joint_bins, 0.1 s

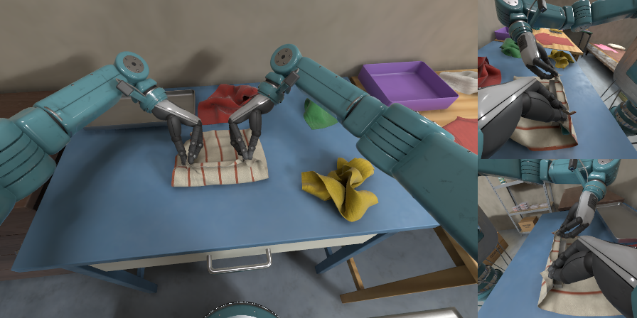R joints 77 11 -60 45 106 -99 -28, 491 -57 842, -76 2 -65, 17 97 -17, 0, tips 15 41 125, 22 49 125, 4 47 126. L joints 82 15 -74 45 119 -95 -32, 492 78 842, -76 -1 -65, -16 97 17, 0, tips 15 -39 126, 21 -51 126, 4 -47 126. Torso joints 218. Base. Head -6 54. Camera 179 -7 1261, 58 -6 -81, -10 -99 0

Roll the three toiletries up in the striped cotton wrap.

130 123 128 115 128 127 123 0 128 128 128 128 128 128 128 128 128 129 123 127 117 127 125 125 1 128 128 128 128 128 128 128 128 128 128 128 128 128 128 128
